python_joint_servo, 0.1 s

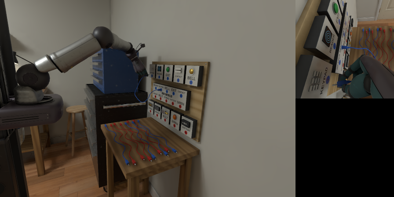R joints 3 57 67 60 96 -83 -9, 719 219 383, 68 31 -67, -8 -87 -49, 0, tips 5 38 124, 16 56 126, 7 45 63, -10 43 56, -22 42 51. Torso joints 729. Base. Camera 200 -785 456, 46 86 -23, 89 -46 4
arm.servo_j([0.047, 0.995, 1.174, 1.054, 1.671, -1.456, -0.157])
arm.gripper.move(0.000)
arm.move_thumb(0.005, 0.038, 0.124)
arm.move_index(0.016, 0.056, 0.126)
arm.move_middle(0.007, 0.045, 0.063)
arm.move_ring(-0.010, 0.043, 0.056)
arm.move_little(-0.022, 0.042, 0.051)
torso.move(0.729)
base.move(0.000, 0.000, 0.000)

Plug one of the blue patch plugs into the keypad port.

arm.servo_j([0.041, 1.000, 1.170, 1.039, 1.666, -1.453, -0.163])
arm.move_thumb(0.012, 0.047, 0.122)
arm.move_index(0.018, 0.045, 0.122)
arm.move_middle(0.007, 0.044, 0.063)
arm.move_little(-0.021, 0.042, 0.052)
